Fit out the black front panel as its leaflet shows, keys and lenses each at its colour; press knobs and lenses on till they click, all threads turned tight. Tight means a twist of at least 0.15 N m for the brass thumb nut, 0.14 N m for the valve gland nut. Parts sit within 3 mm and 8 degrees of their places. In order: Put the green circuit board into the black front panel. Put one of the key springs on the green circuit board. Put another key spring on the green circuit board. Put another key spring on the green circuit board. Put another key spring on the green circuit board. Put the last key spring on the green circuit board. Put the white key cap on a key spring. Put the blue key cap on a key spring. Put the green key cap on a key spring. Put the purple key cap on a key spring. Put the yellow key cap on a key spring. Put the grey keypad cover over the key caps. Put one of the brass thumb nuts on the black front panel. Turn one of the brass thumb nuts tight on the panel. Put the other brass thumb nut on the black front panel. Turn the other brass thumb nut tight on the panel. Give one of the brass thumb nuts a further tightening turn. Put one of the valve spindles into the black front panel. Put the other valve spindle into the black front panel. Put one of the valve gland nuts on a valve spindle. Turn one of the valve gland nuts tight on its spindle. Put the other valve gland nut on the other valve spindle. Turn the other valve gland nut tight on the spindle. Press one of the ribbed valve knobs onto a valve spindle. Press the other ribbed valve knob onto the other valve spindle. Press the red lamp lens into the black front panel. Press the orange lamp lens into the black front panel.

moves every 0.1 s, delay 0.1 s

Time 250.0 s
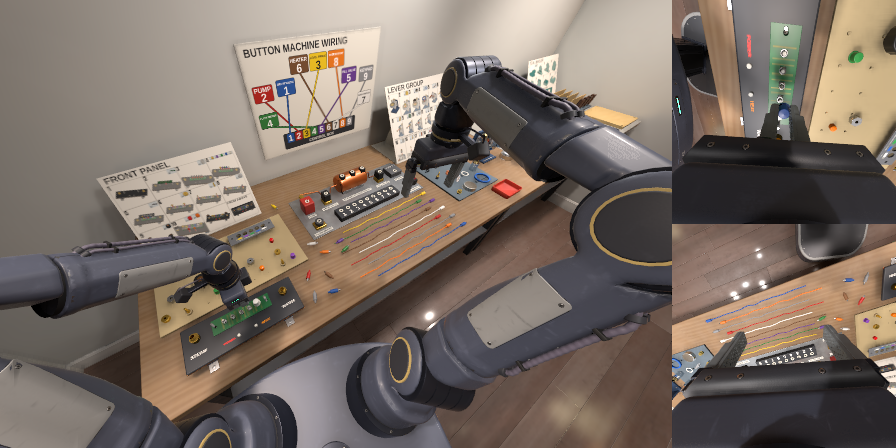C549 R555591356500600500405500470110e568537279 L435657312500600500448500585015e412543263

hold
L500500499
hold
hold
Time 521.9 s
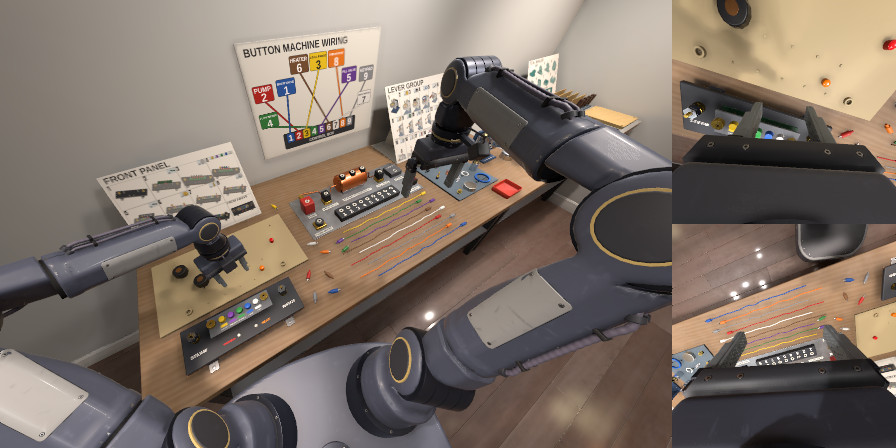C549 R555591355500600500405500470110e568537278 L420652331500600500557500582060e383566267

L451499507500461500500
L450500507500461500500
L451503507500462501500
L458513505500467501500
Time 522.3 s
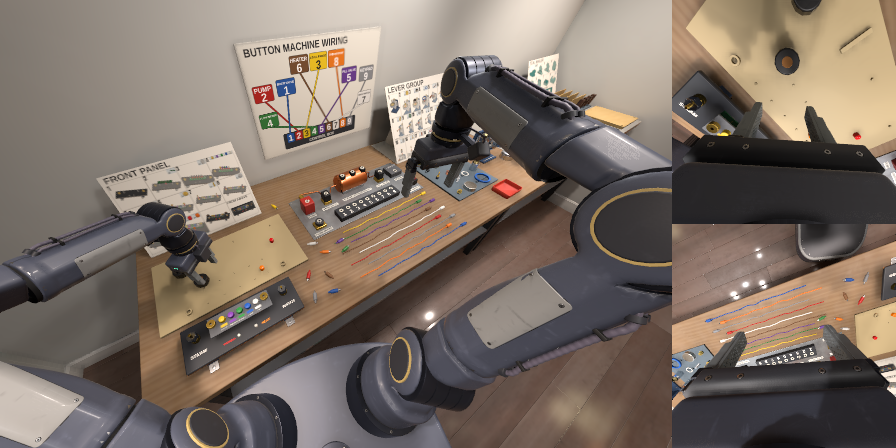C549 R555591356500600500405500470110e568537278 L398652334500600500502500600060e382566263

L468523504500474500500
L483525502501486500500e491515506
L493522500501494501500
L499513499
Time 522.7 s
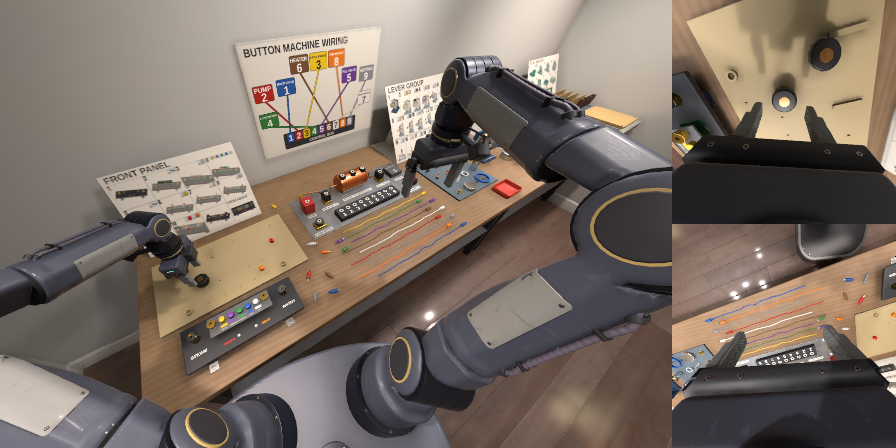C549 R555591355500600500405500470110e568537278 L389662335500600500476500597060e379571265

hold
hold
hold
L501507499
L502516500
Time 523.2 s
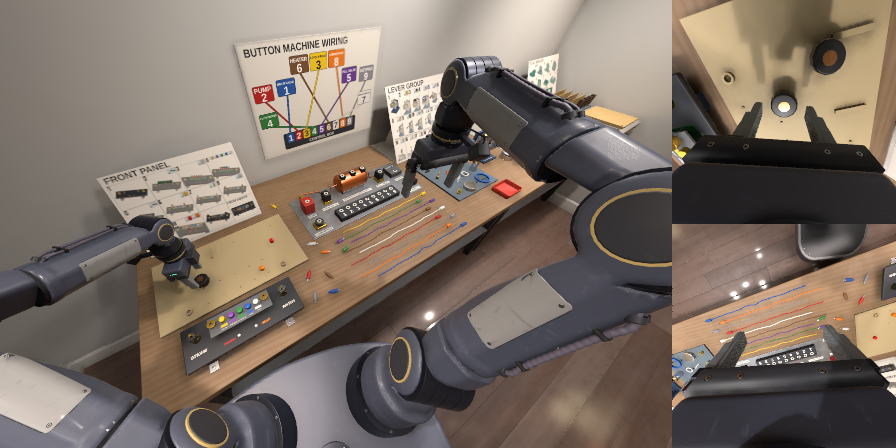C549 R555591355500600500405500470110e568537278 L389664336500600500476499597060e378572265

L502519500
L501515500
L500508499
L500502499
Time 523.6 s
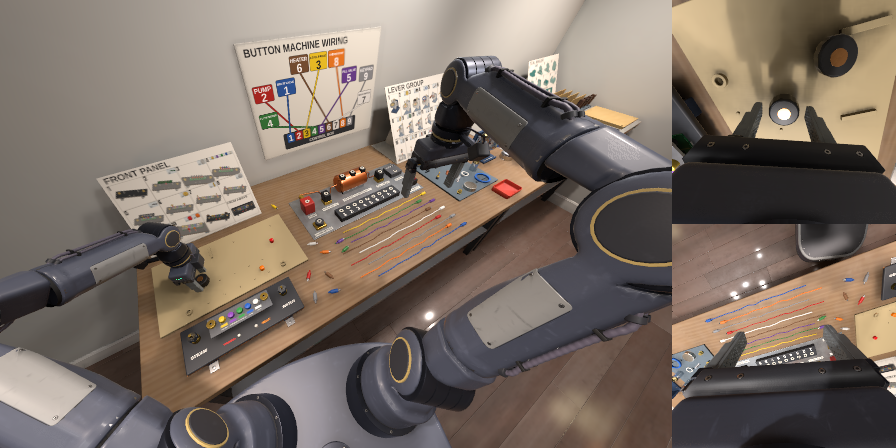C549 R555591355500600500405500470110e568537278 L390671336500600500476500597060e377575268

hold
L501500499500500500460
L501500499500500500460
L500499499500500500460
hold
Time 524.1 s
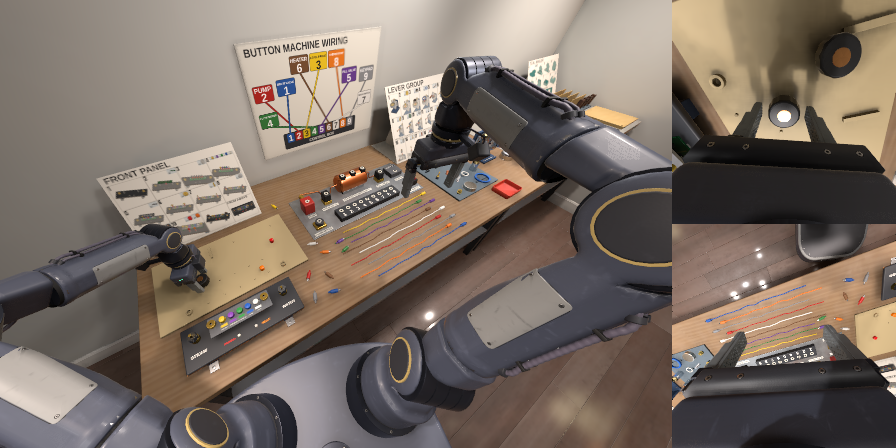C549 R555591355500600500405500470110e568537278 L390672336500600500476500597056e377575268

L500499499500500500460
L501499499500500500490
L501499499500500500490
L500499499500500500490
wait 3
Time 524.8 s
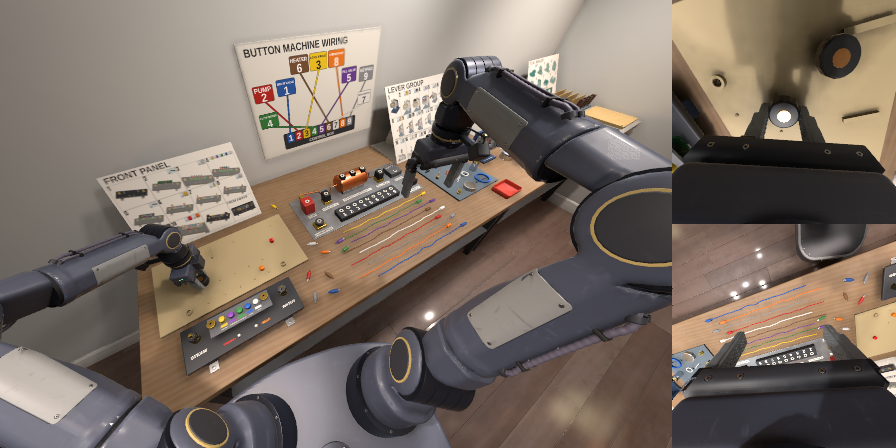C549 R555591355500600500405500470110e568537278 L390671336500600500476500597041e377575268

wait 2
L501484500
L501468499
L502455494500494500500
L504452488500486500500e511474479
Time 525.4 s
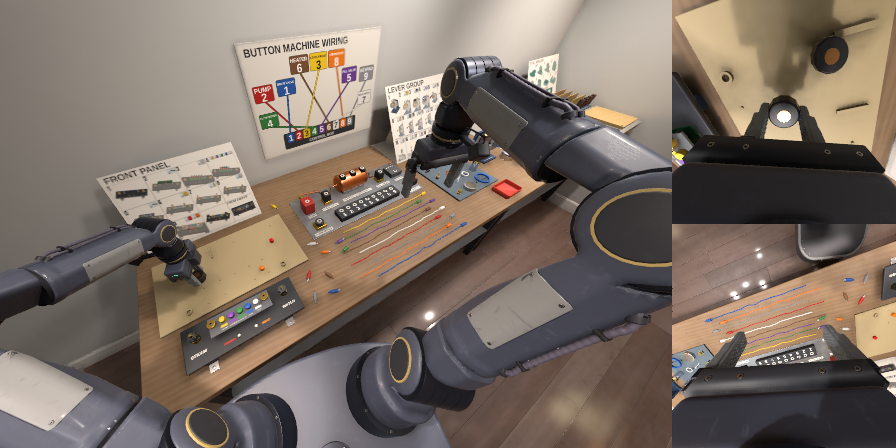C549 R555591355500600500405500470110e568537278 L390660335500600500473500596041e380569264

L508462477500474500500
L510477467500462499500
L511488463500455499500
L512496462499455500500
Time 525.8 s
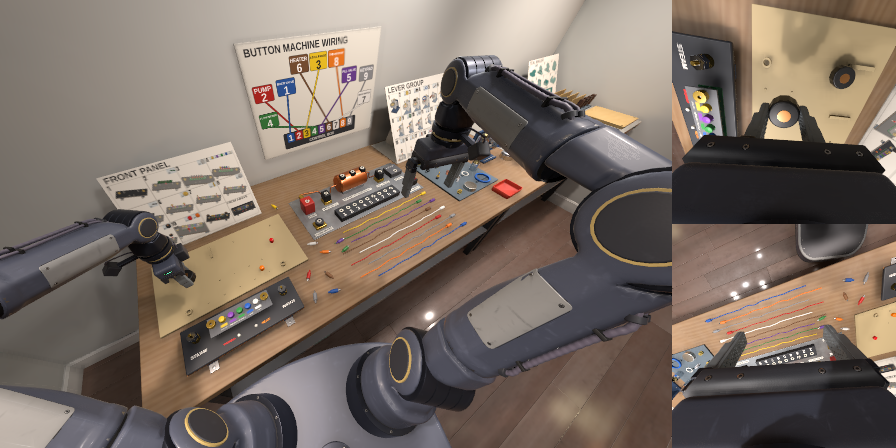C549 R555591355500600500405500470110e568537278 L394648323500600501429499570041e388555252

L513500463499455500500
L512500462500454500500
L512499462500454499500
L512499461500454499500
